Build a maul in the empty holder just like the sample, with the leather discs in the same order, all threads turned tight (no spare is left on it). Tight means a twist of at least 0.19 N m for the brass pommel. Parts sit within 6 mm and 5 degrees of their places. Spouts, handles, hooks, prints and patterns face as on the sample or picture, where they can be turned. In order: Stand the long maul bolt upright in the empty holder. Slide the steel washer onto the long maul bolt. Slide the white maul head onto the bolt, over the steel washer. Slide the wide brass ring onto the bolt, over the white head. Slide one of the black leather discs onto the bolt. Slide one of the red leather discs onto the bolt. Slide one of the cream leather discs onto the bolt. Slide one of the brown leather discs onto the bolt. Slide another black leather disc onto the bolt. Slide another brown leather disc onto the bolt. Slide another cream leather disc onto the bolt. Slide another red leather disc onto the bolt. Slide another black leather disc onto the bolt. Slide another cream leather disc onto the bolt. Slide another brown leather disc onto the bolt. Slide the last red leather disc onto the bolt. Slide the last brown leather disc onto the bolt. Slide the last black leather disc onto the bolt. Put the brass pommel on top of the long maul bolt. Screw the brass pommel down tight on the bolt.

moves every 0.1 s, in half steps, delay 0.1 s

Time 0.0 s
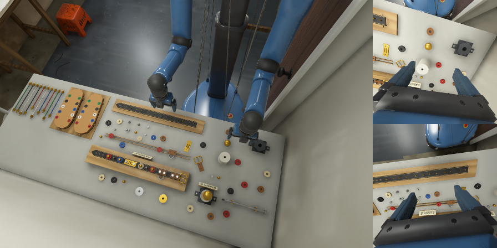C570 R467744366500600500598500478094e490708439 L557744323500600500598500478094e587703395

hold
B500499503
B501495511
B502490522
B502485532
B503481542
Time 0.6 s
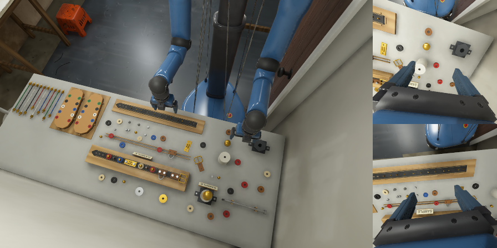C570 R469744362500600500598500483094e489708437 L561744324500600500598500482094e587703397

B504476551
B505473559
B506470565
B507468571
B507467575
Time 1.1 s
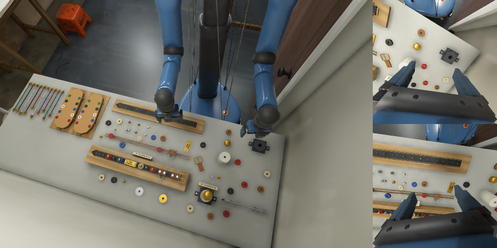C570 R476744346500600500600500504094e480708425 L574744329500600500600500504094e584703405

B508466577
B508465578
B507465577
B507466575
B507468571
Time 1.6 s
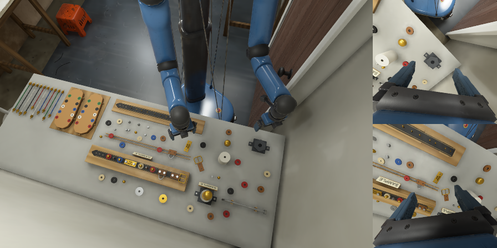C570 R492744328500600500594500533094e473708404 L591744340500600500594500533094e578703416

B506470567
B505473560
B504477552
B504481544
B503485534
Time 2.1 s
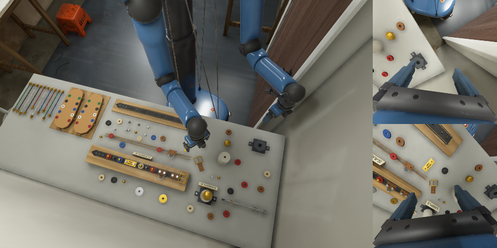C570 R507744317500600500584500554094e472708386 L601744352500600500584500554094e571703423

B502489524
B500494513
hold
hold
hold
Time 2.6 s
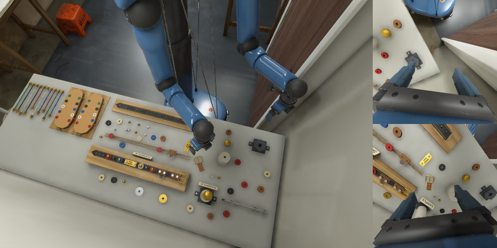C570 R512744315500600500580500559094e472708381 L604744356500600500581500559094e568703425

hold
hold
hold
hold
hold
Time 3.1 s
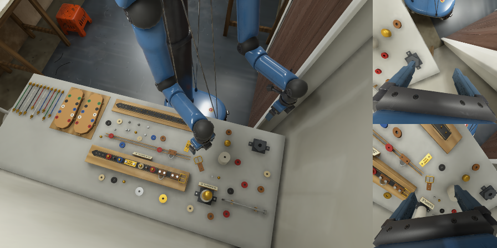C570 R512744315500600500580500559094e472708381 L604744356500600500581500559094e568703425

hold
hold
hold
hold
hold
hold
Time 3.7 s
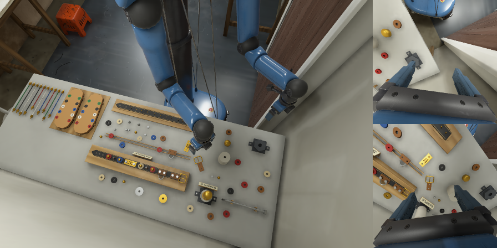C570 R512744315500600500580500559094e472708381 L604744356500600500581500559094e568703425

R503506496500504500460 L494502512497500499500
R508516489499510498460 L486506527496500497500
R516530479497520499460 L474510548493500495500
R524540471497528499500 L464514568489500492500
R527548465497532499500 L459516586487500491500
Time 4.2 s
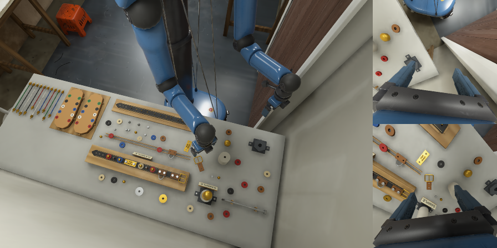C570 R515749312500600499587500550094e473708379 L599746363503600496581500559094e564706433

R528550462496536497500 L461516594487500491500
R530546461496536497500 L466512601489500492500
R532542460497536499460 L470508603493500495500
R532536460498538501463 L472502604
R530528461500538500500 L475494605
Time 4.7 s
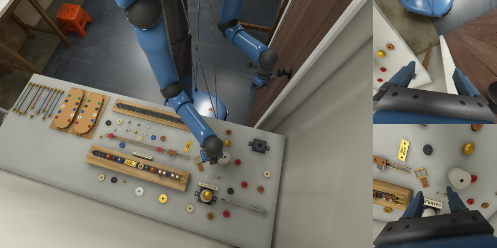C570 R523762301500600497598500518049e479706371 L589749390510598486581500559094e548708465

R529518464502536499500 L478482606506500504500
R529510464504536500500 L479470603512500507500
R529502464506536499500 L480464596516500510500
R530492466508536498500 L483464586517500512500
R529482468508536498500 L489472561514500511500
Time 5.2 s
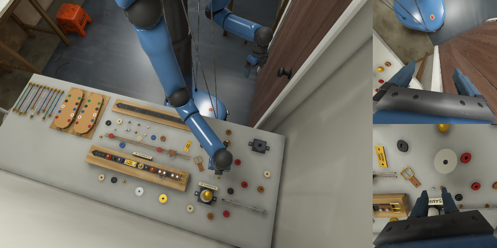C570 R532765291500600501599500483034e487701358 L583742418504600494581500559094e532701481

R529476468509536496500 L495482536510500506500
R529470468511534495500 L498492519506500504500
R530464470511534495500
R530458470510534493500
R530456470512534492500
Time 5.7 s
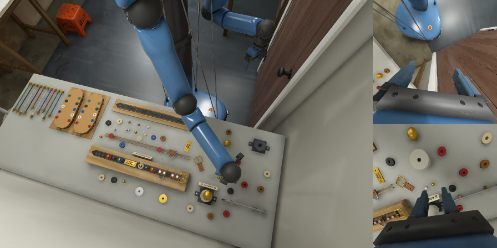C570 R540757283506599510587500451034e494693346 L582738425500600500581500559094e527700480

R530454470512534492500
R530454470511534490500
R530452470510534489500
R529452468510534489500
R531452467508534489500
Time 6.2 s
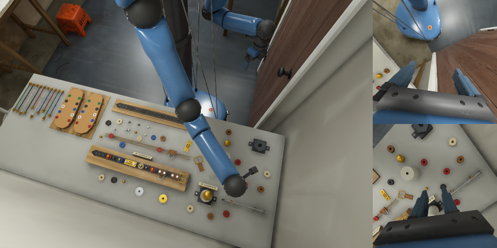C570 R549745274519597517567500425034e498684335 L582738425500600500581500559094e527701480

R531452467508534489500
R531454467507534488500
R533454467506536488500
R531456467504536489500
R530458466503534488500
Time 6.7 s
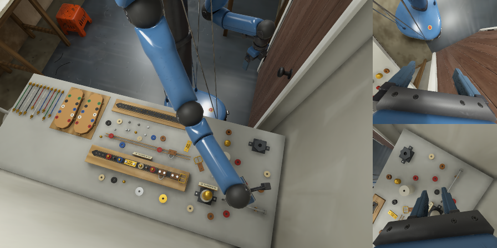C570 R557732265534593515538501408034e500676328 L582738425500600500581500559094e528701480

R531460463503534488500
R531460463503536488500
R531460463501536488500
R531462463498534487500
R531460463498534487500
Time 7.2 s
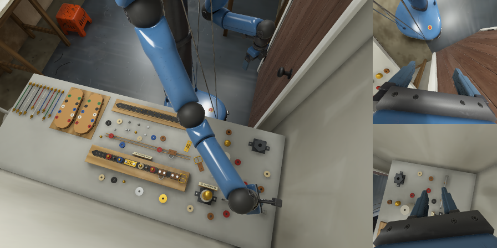C570 R566721255548588503506501400034e501672325 L582738425500600500581500559094e528701480

R529462464499536489500
R526464466499534489500
R523470469497528490500
R517478476497520495500
R511486486498512496500
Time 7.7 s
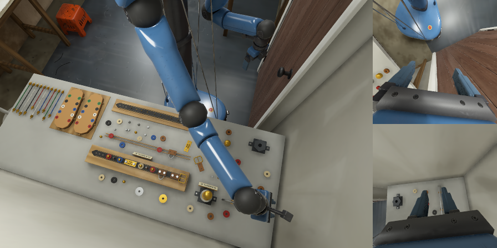C570 R573712247555583488478500403034e503670324 L582738425500600500581500559094e528701480

R504492494499506498500
R500498500
hold
hold
R500500500
R500504500 L500504500
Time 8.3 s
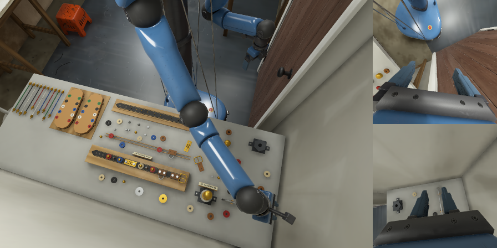C570 R574711245555582484472500404034e503669324 L582738425500600500581500559094e528701480

R500512500e500514500 L500512500e502514499
R500522500e498526501 L500520500e502526499
R500530500e498534501 L500528500e502534499
R500536500e500538500 L500536500e500538500
R500544500e498544501 L500546500e501542502
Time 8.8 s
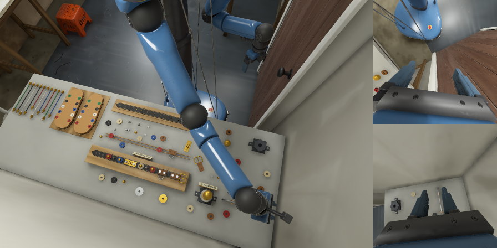C570 R574716245555582484472500404034e504674324 L582744425500600500581500559094e528705480

R500550500e498544501 L500552500e499542503
R500550500e498544501 L500552500e499540503
R500544500e498544501 L500544500e499540503
R500540500e498542501 L498538501e500540500
R500540500e500542500 L500538500e500540500
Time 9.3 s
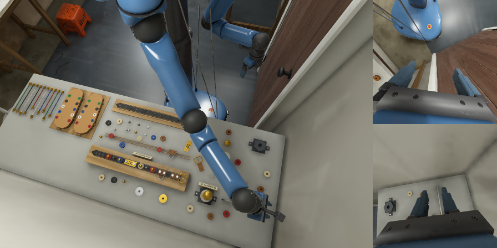C570 R574730245555582484472500404034e503686324 L582757425500600500581500559094e527717480

R500540500e500542500 L500542500e500540500
R500538500e500542500 L500540500e500540500
R500540500e500542500 L500540500e500540500
R500538500e500542500 L500538500e500540500
R500540500e498542501 L501540502e500540500
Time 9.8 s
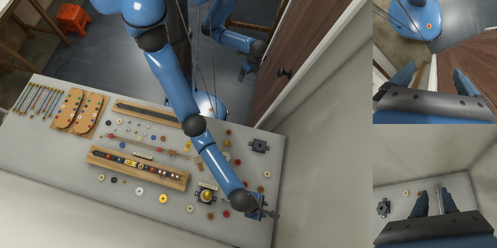C570 R574741245555582484472500404034e503697324 L582769425500600500581500559094e527728480

R500538500e500542500 L501540502e500540500
R500540500e498542501 L498540501e501540502
R500538500e500542500 L498538501e501542502
R500544500e498544501 L500544500e500542500
R500542500e498544501 L500542500e502542499
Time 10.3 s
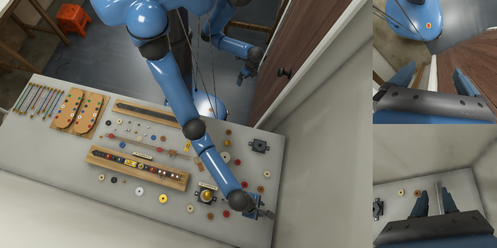C570 R574752245555582484472500404034e503708324 L582780425500600500581500559094e527739481

R500542500e498544501 L500542500e500542500
R500540500e498544501 L500540500e500542500
R500542500e498544501 L500542500e500542500
R500542500e498544501 L500542500e500542500
R500542500e498544501 L500542500e500542500
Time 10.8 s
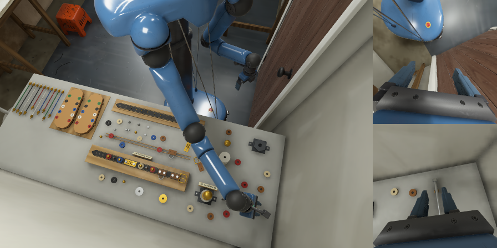C570 R574764245555582484472500404034e503720324 L582792425500600500581500559094e527751480

R500540500e498544501 L500540500e500542500
R500540500e498544501 L500540500e500542500
R500538500e500544500 L500538500e502542499
R500530500e500542500 L500532500e504544498
R500522500e500532500 L500522500e502534499
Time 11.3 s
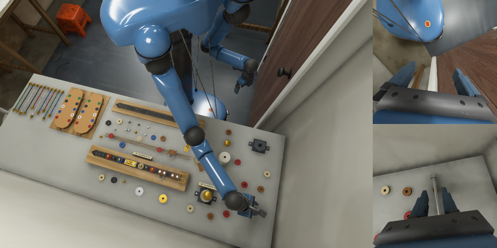C570 R574776245555582484472500404034e503732324 L582803425500600500581500559094e527763480

R500514500e498518501 L500514500e500518500
hold
hold
hold
hold
hold
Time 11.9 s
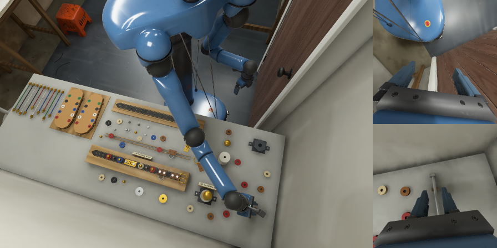C570 R574778245555582484472500404034e504736324 L582805425500600500581500559094e528768480

R499502503
hold
R500500500
hold
hold
hold
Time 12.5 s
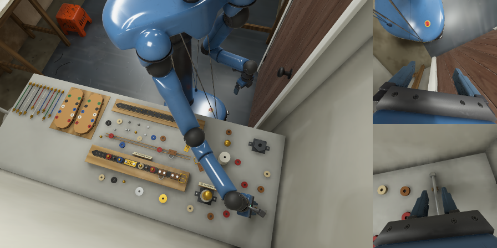C570 R574778245555582484472500404034e504737324 L582805425500600500581500559094e528768480

R500508500499502498500
R498520501
R498532501
R500538500
R500534500
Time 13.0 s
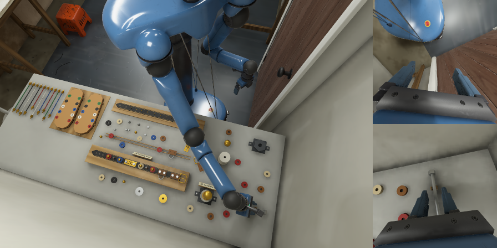C570 R574783245555582483471500404034e503738324 L582805425500600500581500559094e528768480

R498524501
R498514501
hold
hold
R500500500500500500466
hold
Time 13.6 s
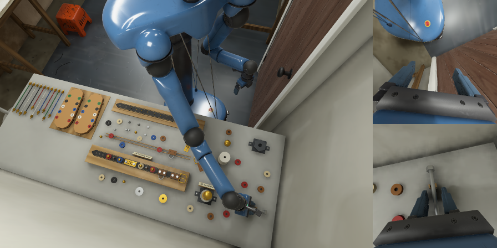C570 R574788245555582483471500404034e503738325 L582805425500600500581500559094e528768480

hold
hold
hold
hold
R500500500
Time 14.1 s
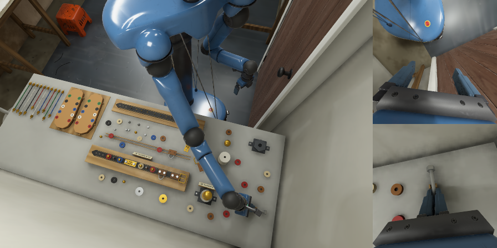C570 R574788245555582484471500404009e503738325 L582805425500600500581500559094e528768480

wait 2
R500496500 L500496500
R500486500e500486500 L500486500e500486500
R500470500e500468500 L500472500e499468503
R500456500e500458500 L499458503e500458500
R498446501e500458500 L499448503e502460499
R498446501e500460500 L500450500e504460498
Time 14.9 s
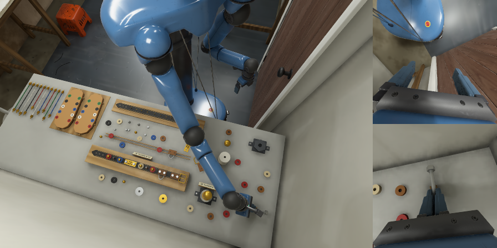C570 R574782245555582483471500404009e503732325 L582799425500600500581500559094e528762480

R500452500e500460500 L500454500e502460499
R501462502e500460500 L500462500e500460500
R501460502e500460500 L500462500e500460500
R500460500e500460500 L500462500e501460502
R500460500e500460500 L500460500e500460500
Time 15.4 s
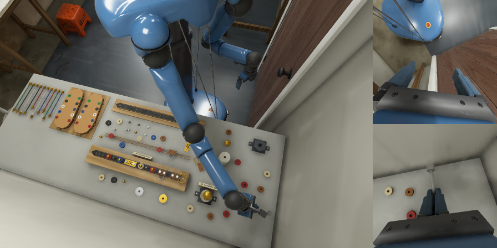C570 R574770245555582483471500404009e503721325 L582787425500600500581500559094e528751480

R498458501e500460500 L500460500e500460500
R498458501e500460500 L500460500e498458501
R500466500e500458500 L501466502e497458504
R501478502e500464500 L499478503e497462504
R501488502 L498490501
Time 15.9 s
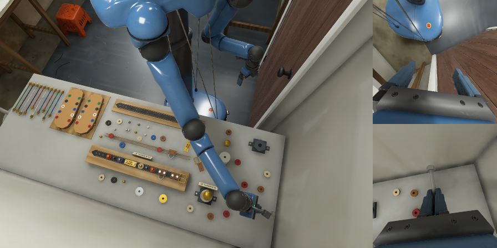C570 R574759245555582484471500404009e503710324 L582776425500600500581500559094e528740480

hold
hold
hold
hold
R500498504499496503500
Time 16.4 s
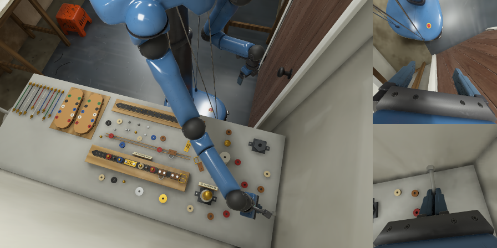C570 R574758245555582484471500404009e503708325 L582775425500600500581500559094e528738480

R500498513501490506500
R503500525503484512500
R506500535503478516500
R507500541502472519500
R506500546503470521500
